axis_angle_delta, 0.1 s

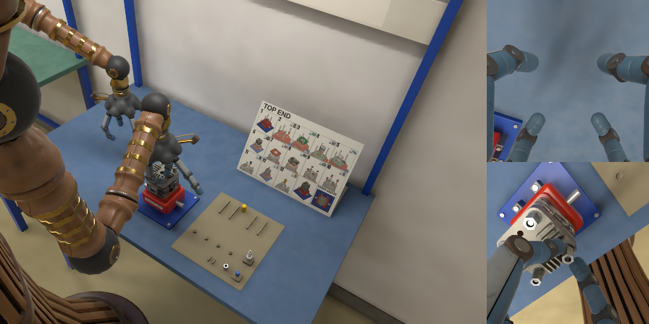R 460 43 188, 1 0 -100, -93 -38 -1, 16, tips 0 -19 180, 146 0 158, 0 17 179, -143 0 161. L 499 396 115, 0 0 -100, -1 100 0, 101, tips 0 60 179, 61 0 179, 0 -60 179, -60 0 179. Base. Camera 72 -745 1108, 49 52 -69, 78 -62 9

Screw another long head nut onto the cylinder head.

right position: -0.1 0.0 -0.1; rotation: -0.17 0.96 0.21 0.2; gripper: 0.1; thumb: 0.0 -0.1 -0.2; index: 0.0 0.0 0.0; middle: 0.0 -0.5 0.0; ring: -0.4 0.0 -0.3
left position: 0.0 0.0 0.0; gripper: 10.1; thumb: 0.0 0.0 0.0; index: 0.1 0.0 0.0; middle: 0.0 0.0 0.0; ring: 0.0 0.0 0.0
base: 0.0 0.0 0.0
